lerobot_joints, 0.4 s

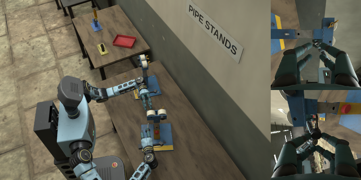R joints 49 61 -62 113 -41 46 -76, 420 -44 1012, -2 97 -26, 0 -26 -97, 21, tips 18 -18 130, 19 20 131, -19 5 126, -19 -5 126. L joints 14 25 2 92 -66 87 -74, 473 150 999, 7 -100 0, 0 0 100, 19, tips 19 18 131, 19 -18 131, -19 -18 131, -19 18 131. Torso joints 687. Base. Camera 375 -831 2375, 2 64 -77, 99 -13 -8
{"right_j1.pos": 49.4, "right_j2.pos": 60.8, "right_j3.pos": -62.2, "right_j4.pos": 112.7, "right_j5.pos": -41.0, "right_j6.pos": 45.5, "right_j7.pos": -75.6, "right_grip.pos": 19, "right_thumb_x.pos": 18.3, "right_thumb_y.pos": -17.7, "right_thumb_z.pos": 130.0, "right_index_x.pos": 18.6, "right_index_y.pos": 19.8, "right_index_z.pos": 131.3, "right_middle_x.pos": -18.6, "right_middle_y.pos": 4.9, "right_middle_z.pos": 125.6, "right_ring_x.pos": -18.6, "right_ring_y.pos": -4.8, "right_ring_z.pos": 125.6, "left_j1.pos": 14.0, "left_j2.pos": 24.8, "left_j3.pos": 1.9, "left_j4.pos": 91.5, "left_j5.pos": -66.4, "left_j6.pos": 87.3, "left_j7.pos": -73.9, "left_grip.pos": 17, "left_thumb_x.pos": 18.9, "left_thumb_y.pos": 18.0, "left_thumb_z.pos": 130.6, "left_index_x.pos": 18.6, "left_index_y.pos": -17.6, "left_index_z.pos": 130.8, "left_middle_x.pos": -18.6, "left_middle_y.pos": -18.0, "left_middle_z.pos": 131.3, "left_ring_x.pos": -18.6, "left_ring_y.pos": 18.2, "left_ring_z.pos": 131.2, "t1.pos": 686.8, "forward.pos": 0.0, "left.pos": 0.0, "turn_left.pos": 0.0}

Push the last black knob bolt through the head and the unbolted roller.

{"right_j1.pos": 49.8, "right_j2.pos": 56.5, "right_j3.pos": -56.5, "right_j4.pos": 99.0, "right_j5.pos": -25.8, "right_j6.pos": 61.7, "right_j7.pos": -85.8, "right_grip.pos": 6, "right_thumb_x.pos": 18.4, "right_thumb_y.pos": 12.0, "right_thumb_z.pos": 114.2, "right_index_x.pos": 18.6, "right_index_y.pos": -25.3, "right_index_z.pos": 100.3, "right_middle_x.pos": -18.6, "right_middle_y.pos": -21.2, "right_middle_z.pos": 106.5, "right_ring_x.pos": -18.6, "right_ring_y.pos": 21.8, "right_ring_z.pos": 106.4, "left_j1.pos": 27.1, "left_j2.pos": 22.4, "left_j3.pos": -6.1, "left_j4.pos": 87.9, "left_j5.pos": -65.4, "left_j6.pos": 90.2, "left_j7.pos": -67.2, "left_grip.pos": 18, "left_thumb_x.pos": 18.9, "left_thumb_y.pos": 17.9, "left_thumb_z.pos": 130.6, "left_index_x.pos": 18.6, "left_index_y.pos": -17.8, "left_index_z.pos": 130.8, "left_middle_x.pos": -18.6, "left_middle_y.pos": -18.1, "left_middle_z.pos": 130.6, "left_ring_x.pos": -18.6, "left_ring_y.pos": 18.5, "left_ring_z.pos": 130.8, "t1.pos": 686.8, "forward.pos": 0.0, "left.pos": -0.1, "turn_left.pos": 0.0}
